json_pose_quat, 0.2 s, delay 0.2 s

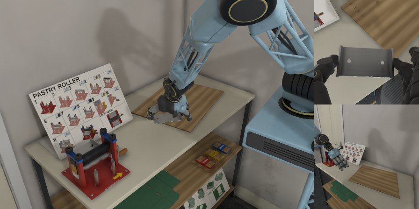R 552 119 989, 42 -37 -83, -66 -75 0, 114, tips 0 -71 176, 30 98 175, 0 66 178, -30 95 176. Camera -66 1014 1707, 51 -68 -52, -80 -60 -1
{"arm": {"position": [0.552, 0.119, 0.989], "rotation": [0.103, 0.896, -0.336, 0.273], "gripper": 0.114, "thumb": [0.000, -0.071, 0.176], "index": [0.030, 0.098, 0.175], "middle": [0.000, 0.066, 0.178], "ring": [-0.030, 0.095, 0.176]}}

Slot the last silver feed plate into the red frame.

{"arm": {"position": [0.515, 0.221, 1.007], "rotation": [0.074, 0.925, -0.245, 0.282], "gripper": 0.099, "thumb": [0.000, -0.052, 0.177], "middle": [0.000, 0.040, 0.178], "ring": [-0.030, 0.094, 0.176]}}
